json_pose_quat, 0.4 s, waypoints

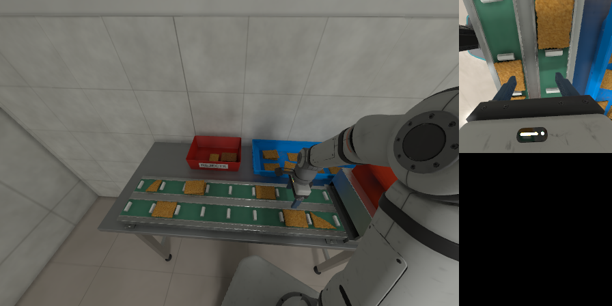R 428 130 103, -1 0 -100, 90 43 -1, 82. Base. Head 29 44. Camera -4 191 686, 63 36 -69, 49 -87 0
{"arm": {"position": [0.428, 0.130, 0.103], "rotation": [0.004, -0.534, -0.845, 0.001], "gripper": 0.082}, "base": [0.000, 0.000, 0.000], "head": [0.514, 0.761]}

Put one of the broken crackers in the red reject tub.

{"arm": {"position": [0.406, 0.017, 0.090]}}
